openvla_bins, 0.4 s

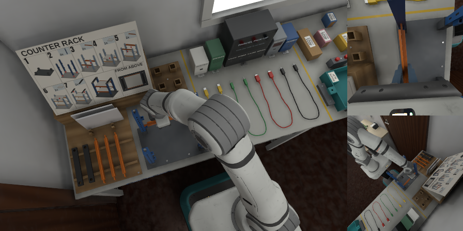R -36 16 1039, 14 27 95, 29 91 -30, 13. Camera 1894, -1 -32 -95

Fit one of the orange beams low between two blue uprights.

128 128 128 128 128 128 79
